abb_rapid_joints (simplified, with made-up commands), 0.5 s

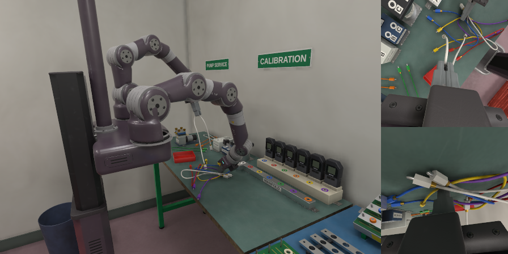R joints -12 76 15 69 72 45 28, 461 51 30, -12 66 -74, -99 -17 0, 0. L joints 21 -4 62 72 26 51 -103, 443 250 295, 14 -31 -94, -91 -41 0, 4. Torso joints 818. Base. Camera -95 -831 533, 40 88 -25, 90 -42 -5
T_ROB_R: MoveAbsJ [-12.3,76.2,15.3,69.0,71.9,44.9,28.3], v10, fine, tool0;
T_ROB_R: g_MoveTo 0.0;
T_ROB_L: MoveAbsJ [20.5,-3.5,61.9,71.7,26.2,51.3,-103.0], v10, fine, tool0;
T_ROB_L: g_MoveTo 4.0;
Set_torso [818.4];
Set_base [0.0,0.0,0.0];

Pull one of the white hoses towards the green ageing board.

T_ROB_R: MoveAbsJ [-12.4,76.5,15.3,68.9,71.9,44.8,28.5], v10, fine, tool0;
T_ROB_L: MoveAbsJ [20.6,-3.5,61.8,71.7,26.1,51.4,-103.0], v10, fine, tool0;
T_ROB_L: g_MoveTo 1.1;
Set_base [0.0,0.1,0.0];
